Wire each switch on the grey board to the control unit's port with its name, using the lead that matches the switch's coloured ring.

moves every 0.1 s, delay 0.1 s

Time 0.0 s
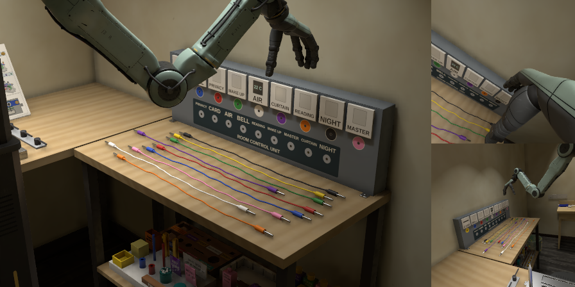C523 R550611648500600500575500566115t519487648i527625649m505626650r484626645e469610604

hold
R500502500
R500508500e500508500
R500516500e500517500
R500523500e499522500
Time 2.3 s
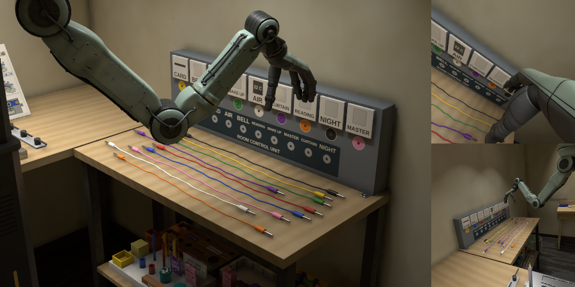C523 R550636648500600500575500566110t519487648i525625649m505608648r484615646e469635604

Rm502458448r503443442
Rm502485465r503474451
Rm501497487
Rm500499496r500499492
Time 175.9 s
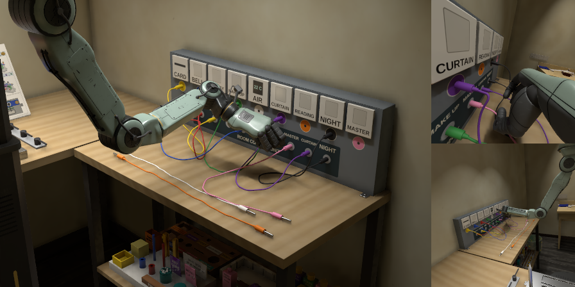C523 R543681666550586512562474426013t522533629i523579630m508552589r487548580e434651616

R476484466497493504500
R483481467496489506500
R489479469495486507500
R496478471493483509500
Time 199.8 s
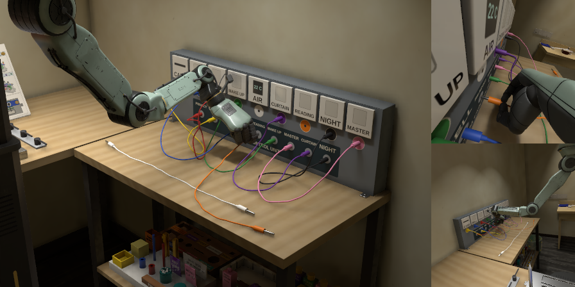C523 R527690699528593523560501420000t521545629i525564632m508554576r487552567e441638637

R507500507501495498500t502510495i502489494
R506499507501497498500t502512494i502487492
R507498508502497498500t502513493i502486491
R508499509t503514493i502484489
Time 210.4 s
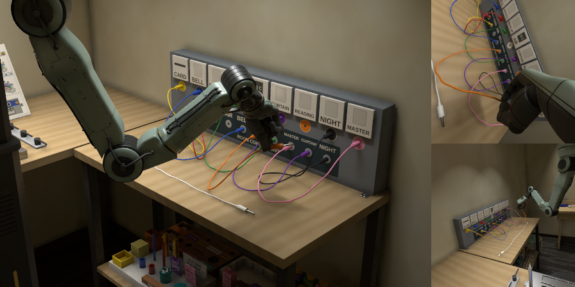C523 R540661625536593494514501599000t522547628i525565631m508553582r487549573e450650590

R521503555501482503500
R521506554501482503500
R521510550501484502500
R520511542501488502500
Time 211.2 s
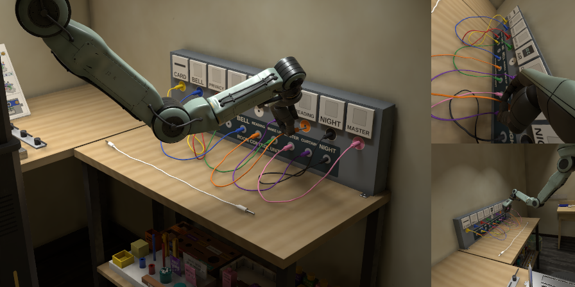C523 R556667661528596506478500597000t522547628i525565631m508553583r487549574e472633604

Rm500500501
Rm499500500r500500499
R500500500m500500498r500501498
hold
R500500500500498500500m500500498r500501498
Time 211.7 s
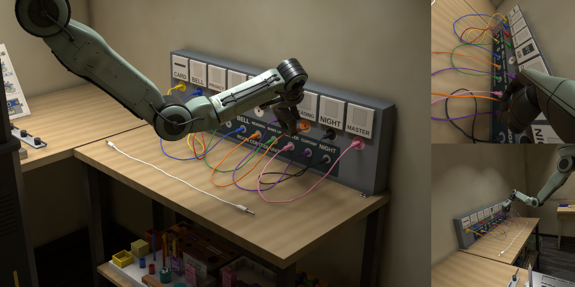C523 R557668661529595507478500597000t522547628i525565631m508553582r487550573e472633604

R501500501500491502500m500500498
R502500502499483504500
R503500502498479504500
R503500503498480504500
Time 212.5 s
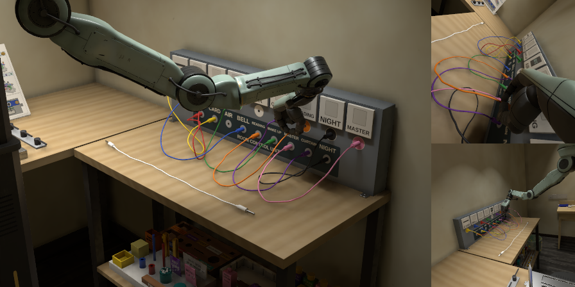C523 R559668664518597513442500581000t522547628i525565631m508553581r487550572e488611610

R504499504
Rt501504498i501495497m500500499r500501499
R500500500m500500497r500501497
Rm500500496
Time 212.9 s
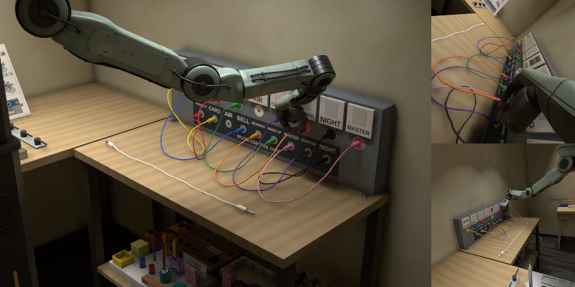C523 R560668666518597513442500581000t522547628i525565631m508553582r487550572e489609610

Rt501505498r500501497
R502500502503498496500t501507497i501493496m500501497
R504500505507495491500r500501498
R505500506509493488500i502492495m500501498
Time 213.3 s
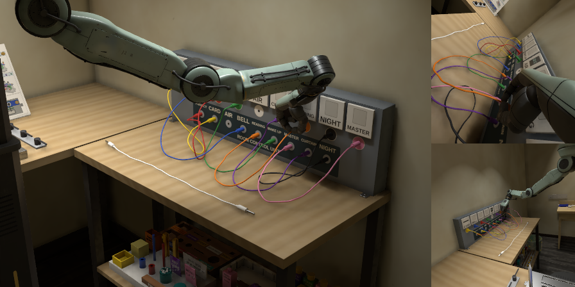C523 R560668666520597515441500581000t522547628i525565631m508553578r487551569e489610610

R507499507509493488500t501508496i502491495
R507500507508495491500t501509496
R507499507506497494500t501510495m500500501
R508499508504498495500i501490494r500500501
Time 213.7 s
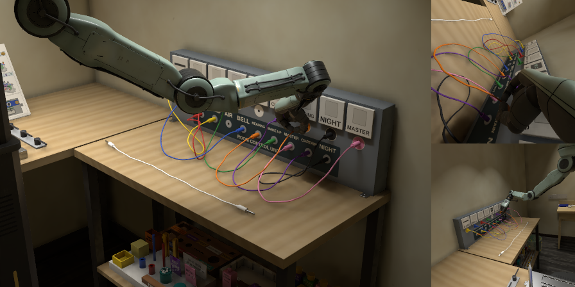C523 R562668668533589530433500574000t523547628i526565631m508554576r487552568e485617607

R509499509504498495500t500511495m500499502r500499501
R509499509504498496500t501512494i502489494
R508498508504498496500
R508497507503499496500t501513494i503488493
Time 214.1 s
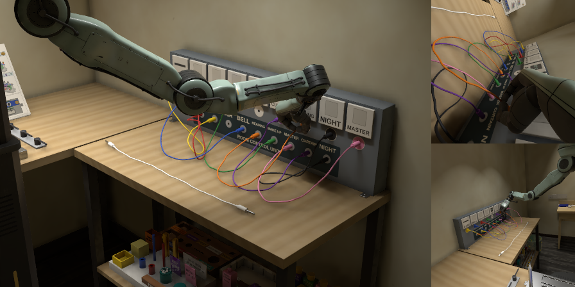C523 R564668670536586535431500572000t523547628i525565630m508553578r487551569e486617607

hold
hold
Rt501514493i503487492m500501499
R506497506t501513493i503488493m500501500
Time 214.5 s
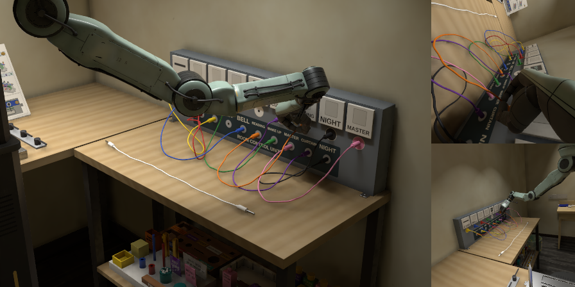C523 R564668670538584537430500572000t523547628i525565630m508553578r487551569e485617607

R502497502t500505497i501496497m500500502r500499503
R498495498t499494500i499508500m500499509r500499506
R494492494t499488501i499513500m500499506r500500508
R489490490500501500500t498487502i498513500r500499507
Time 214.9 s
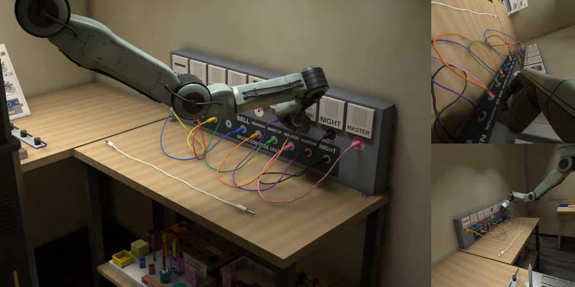C523 R564667670539584538430500572000t523544628i524569630m508553583r487549574e483621606

R485488485500504501500t499493501i499507501m499500505r500499505
R483486482500507501500
R483490481499511501500i500499500m500500504
R483496481499516501500i500499500
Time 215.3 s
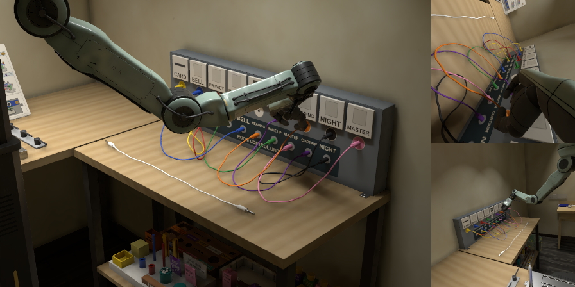C523 R558662664541584535435500576012t522534629i523579631m508552588r487549580e477629602

R482498481499518502500
R481499478499520502500
R479499475500522502500
R477500473500524502500
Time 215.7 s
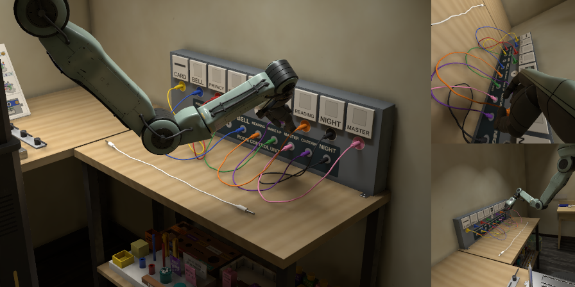C523 R549661653548586520461500592012t522534629i523578631m508552589r487549580e459644596

R475500471499527502500
R473501469499528502500
R473502469500529502500
R473507469500529502500
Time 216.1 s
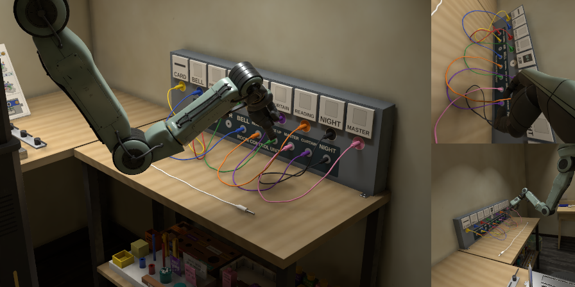C523 R538661639549587500501499600012t522534629i523578631m508552589r487549580e440654592

R473515468499529502500
R474524469500528503500
R475535471500527502500
R478542474500524502500
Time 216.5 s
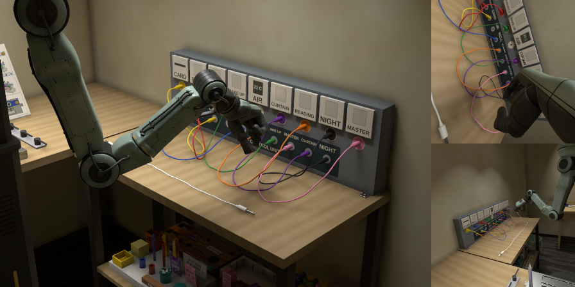C523 R526669624541589481544499590012t522534629i523578631m508552589r487549580e419660587

R481543478500520501500
R485539482500516501500
R489530487499512501500
R492520491499508500500
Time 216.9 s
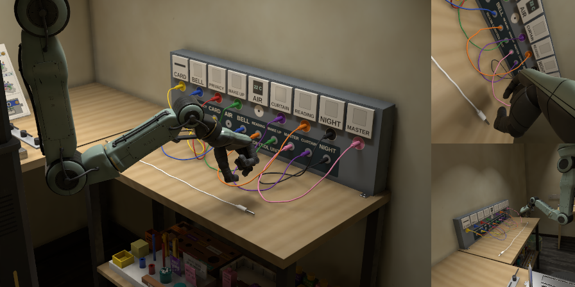C523 R518686614532590471568500574012t522534629i523578631m508552589r487549580e404661583

R496510496
R499503499500501500500
hold
hold
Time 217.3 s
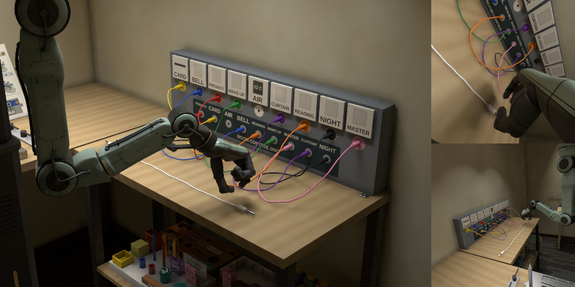C523 R516690613531590469572500570012t522534629i523578631m508552589r487549580e401661583

R500506500i500499500
R499512500t500503500i500497500
R499518499500499500500t501504498i501496498m500500499r500500499
R500520499t500501500i500499500m499500500r500499500
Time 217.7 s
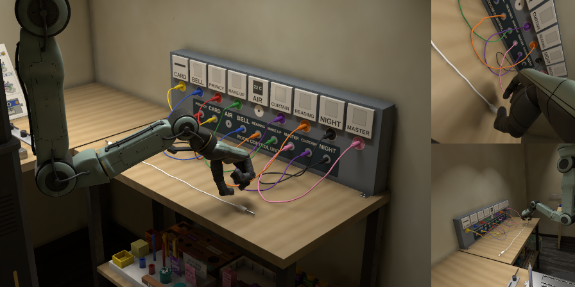C523 R516693613530590469572500570011t522535629i523577631m508552589r487549580e401661583

R500519500t501500500i500499500r500499500
R500515500t501505498i501494498m500500498r500500498
R500512500t500499500i500499500m500500501r500501500
R500510500t500501500i500499500m500500501
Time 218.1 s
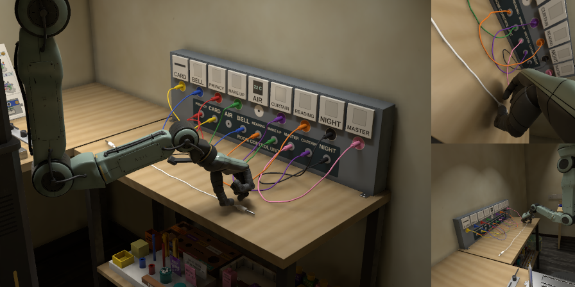C523 R516701612531590469571500570004t523539627i524572629m508552588r487548579e399661582

R500508500t499499501i499503501r500500501
R499506500t500500501
hold
Ri500502501
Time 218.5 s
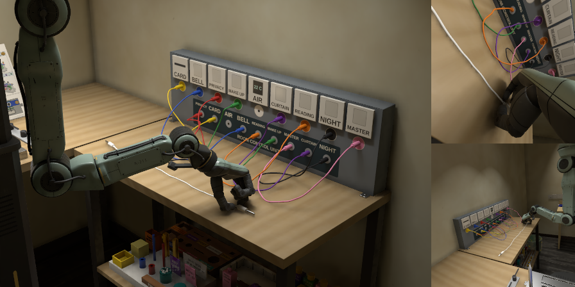C523 R516704612531590469571500570006t522538628i524574629m508552589r487548580e398661582

hold
hold
Rt500503500i500498501
Rt500505500i500496501
hold
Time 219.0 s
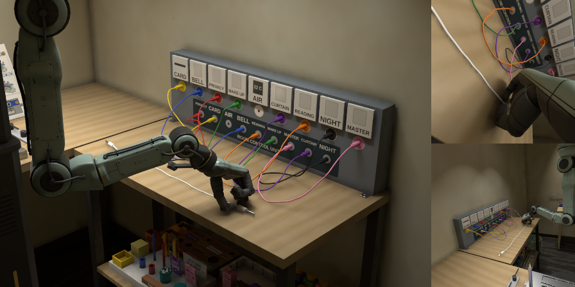C523 R516704612531590469571500570003t522541629i524573630m508552589r487548580e398661582

Rt500503500i500496501
Rt500502500i501496500
Rt500503500i501496500
Rt500503500i500496500
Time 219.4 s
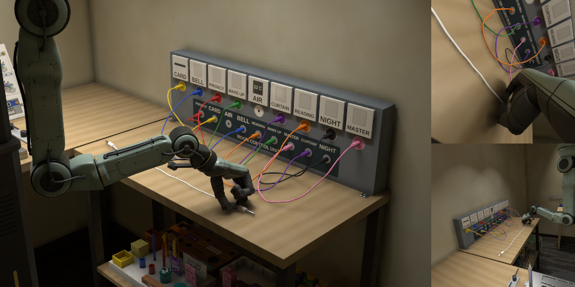C523 R516704613531590469571499570000t522544629i525569630m508552589r487548580e398661582

Rt500504500i500496501
Rt500504500i500496501
Rt500503498i500497499m500500499r500500499
Rt501507496i501493497m500500497r500500497
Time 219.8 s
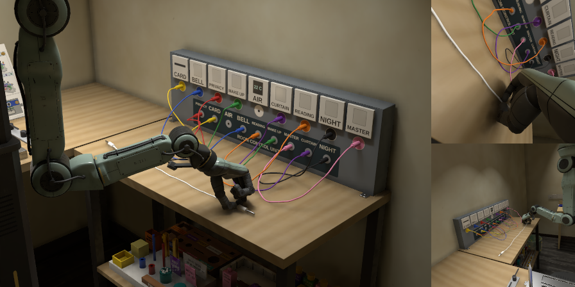C523 R516704613531590469571499570000t522546630i525567631m508552589r487548579e398661582

Rt502511494i502490495m500500496r500500496
R500502499m500500496
R499499499m500500496r500500497
R499494499m500500496r500500497
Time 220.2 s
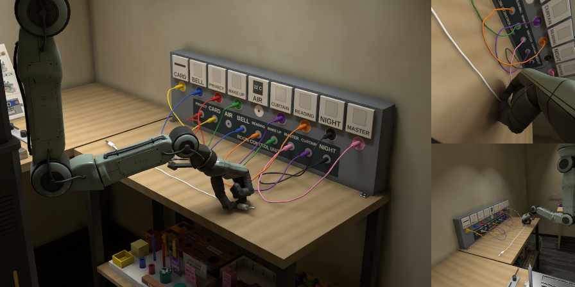C523 R516704612531590469571500570000t522548628i525566631m508552584r487548575e398661582

R500489499t501508496i501492496m500500496r500500497
R500485500t501505497i501495497m500500496r500501497
R500483500t501504498i501496498m500500496r500501497
R500486500r500501497
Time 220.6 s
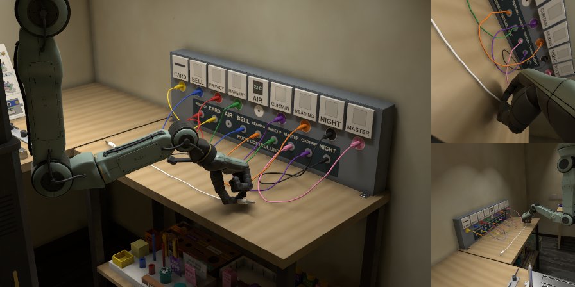C523 R516698612531590469571500570000t522547628i525566631m508552579r487549571e399661582

Rm500501498r500501497
Rm500501498
hold
Rm500501499r500502499
R501493504500498500500
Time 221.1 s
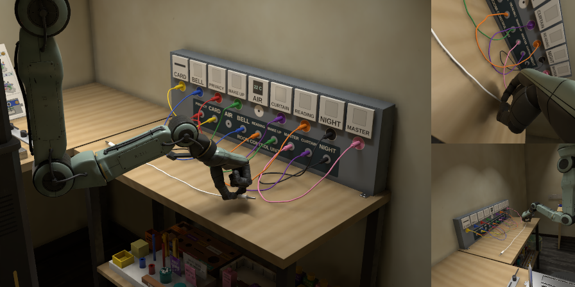C523 R516696612531590469571500570000t522547628i525566631m508553576r487550568e400661582

R501481510500496500500
R501467517500493501500
R500455523501490502500
R501449528501488502500t501505497i501495497
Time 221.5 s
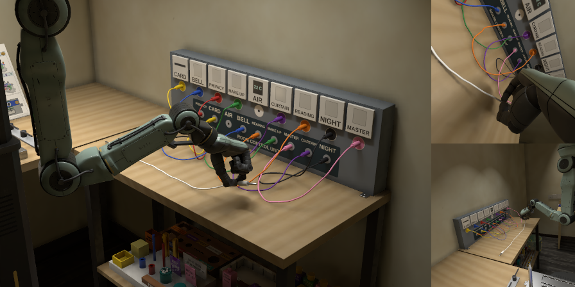C523 R517685618533590472565500576000t522547628i525566631m508554575r487552567e403661583

R501450532501486502500t501506497i501494497
R501457538501484502500t501507496i501493496
R501467547502480503500t501508496i501492495
R501478553502477504500t502509495i502491495
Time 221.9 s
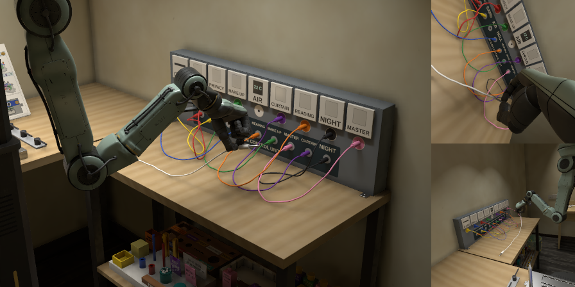C523 R517664637536591483542500591000t522547628i525566631m508554575r487552567e423659591

R502489557501475504500t502510495
R502497559501475504500
R502500559501475504500
R502503559501474503500
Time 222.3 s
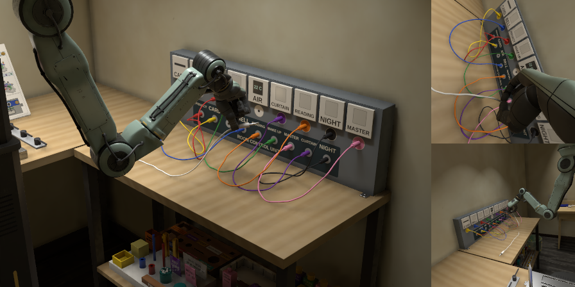C523 R518661662535593496506502600000t523548628i526566631m508554575r487552567e438654601

R502505560501474503500
R503508557501476504500
R505511553501479503500
R508512542501485502500
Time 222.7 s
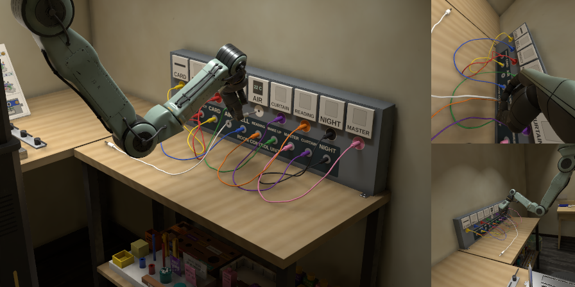C523 R519664685531595506474502597000t523548628i526566631m508554575r487552567e448648610

R510510527501493501500
R509506515
R506503507501499500500
R502502502
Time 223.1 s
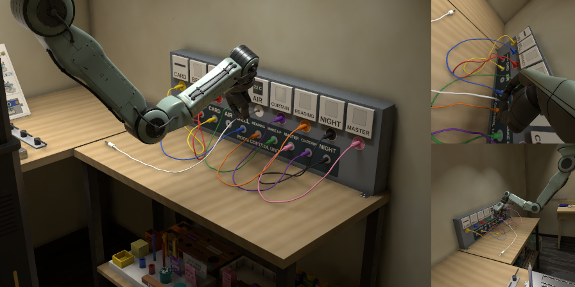C523 R523668696528595510465501594000t523548628i526566631m508554575r487552567e455641618

Rt500506497i500493496
Rt500504498i500495498
Rt500503498i500496498m500500501r500499501
Rm500499502r500499502
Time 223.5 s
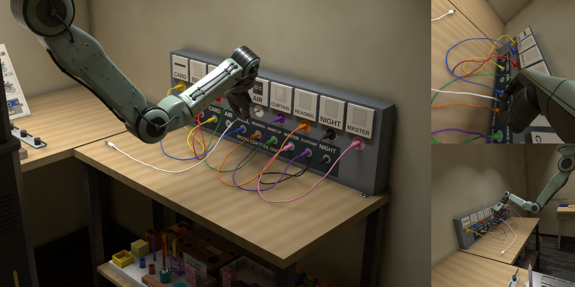C523 R523668696528595510464501593000t522547628i525566631m508554576r487552567e455641618

Rt501504498
hold
R501500501499496502500i501495497m500501499r500500499
R503500502498489506500
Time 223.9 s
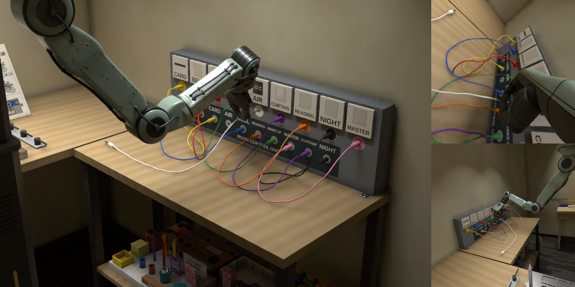C523 R523668696527596510462501592000t522547628i525566631m508553577r487551569e456640619

R504500502496485509500t501505498
R505501503495483509500
R505500504496486508500t501506497i501494496
R504499504498492504500t501507497i501493496
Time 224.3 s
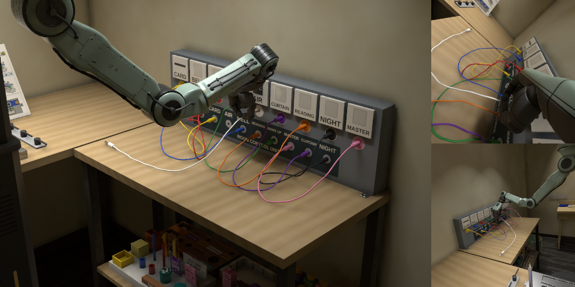C523 R524669697514599509443500582000t522547628i525566631m508554576r487551568e466631623

R504499505499497502500i501492496
R505499505t501505498i501495497
R505499504t501503499i501496498m500499502r500500501
Rt501504498
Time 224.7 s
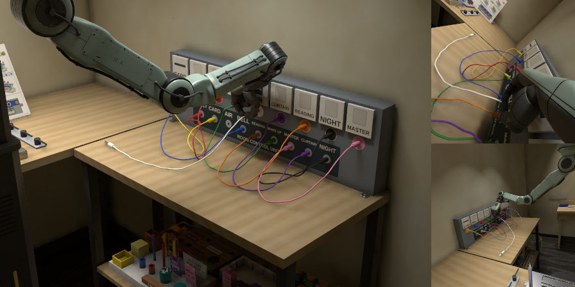C523 R526668699510599509439499580000t522547628i525566631m508554576r487551568e471623627

R500499501500500499500m500500501
hold
hold
hold
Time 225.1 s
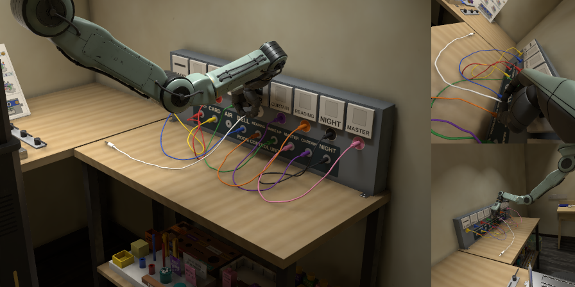C523 R526668700511599508439500580000t522547628i525566631m508554578r487551569e471623627

R502500501504499496500t501505498i501495497
R503500503507497491500i501494497
R503500503508496489500t501506497i501494496
R504499504508496489500t501507497i501493496
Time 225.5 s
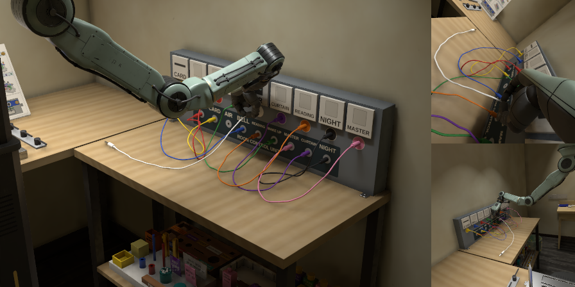C523 R527668701519597515437500578000t522547629i525566631m508554578r487551569e469626626

R505500505509497490500t501508496
R506500505509497491500i501492495
R506500505507497492500t501509495m500500501r500499501
R506499506506498493500i502491495
